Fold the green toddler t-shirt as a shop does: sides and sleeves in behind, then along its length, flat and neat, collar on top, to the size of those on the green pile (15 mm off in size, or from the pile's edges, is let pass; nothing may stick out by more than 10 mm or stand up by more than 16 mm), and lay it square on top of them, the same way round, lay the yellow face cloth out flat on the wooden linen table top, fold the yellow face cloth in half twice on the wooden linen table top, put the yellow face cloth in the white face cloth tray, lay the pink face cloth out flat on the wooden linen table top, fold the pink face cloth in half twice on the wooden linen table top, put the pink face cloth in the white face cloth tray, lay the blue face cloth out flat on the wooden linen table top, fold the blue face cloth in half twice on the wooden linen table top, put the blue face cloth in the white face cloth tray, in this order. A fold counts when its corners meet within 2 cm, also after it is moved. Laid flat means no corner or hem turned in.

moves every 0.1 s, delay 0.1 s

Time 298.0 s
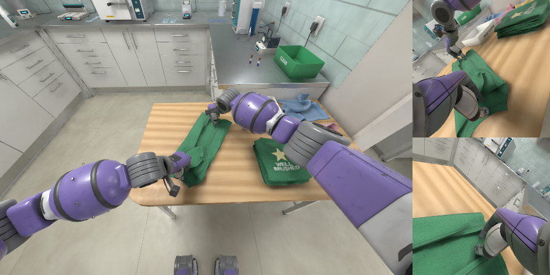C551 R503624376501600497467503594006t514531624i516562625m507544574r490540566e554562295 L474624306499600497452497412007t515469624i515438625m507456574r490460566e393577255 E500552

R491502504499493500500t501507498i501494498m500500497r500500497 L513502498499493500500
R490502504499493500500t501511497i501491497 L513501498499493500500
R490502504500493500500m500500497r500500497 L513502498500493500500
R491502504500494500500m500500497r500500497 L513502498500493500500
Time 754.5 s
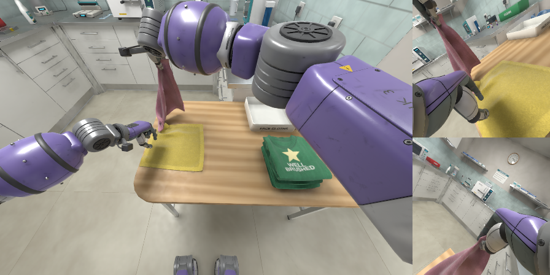C551 R449558384488593536472462588000t506543622i517554625m507545562r490543556e525522303 L437613335514599508467512406013t515473624i515434625m506456574r490460566e378559249 E500552

L491499497497506496500i500498500
L491499499498506496500
L492500500498506497500t500501500i500498500
L492501499498505497500
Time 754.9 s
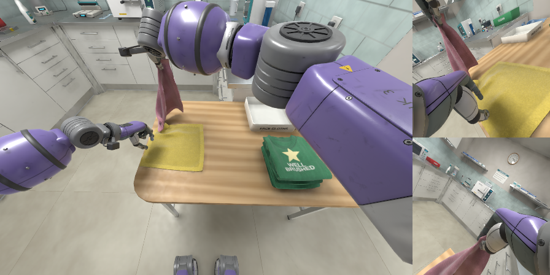C551 R449558384488593536472462588000t506543622i517554625m507545562r490543556e525522303 L434612334520598503460511409015t515474624i515432625m506456574r490460566e376555248 E500552

L493500500498505497500
L493500501498504498500
L495500501499503499500
L497500501499502499500
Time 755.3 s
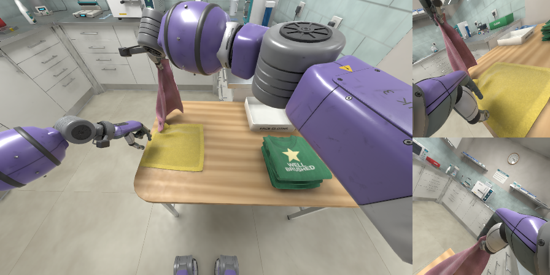C551 R449558384488593536472462588000t506543622i517554625m507545562r490543556e525522303 L432612334523597499455510411017t515475624i515431625m506456574r490460566e376554248 E500552

L499500500
hold
hold
hold
